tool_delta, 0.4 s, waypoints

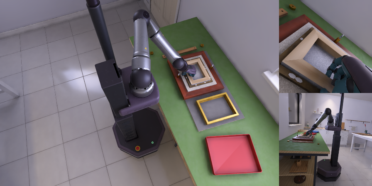R 317 1117 702, 0 100 0, 97 0 25, 12, tips 18 27 106, 19 66 108, 6 43 72, -10 40 64, -21 40 57. Base. Camera 1989, -4 90 44, 100 4 0

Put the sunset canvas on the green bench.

R501500496498500500488t504533480i506469477m500500495r500500497l501501497 B500500500
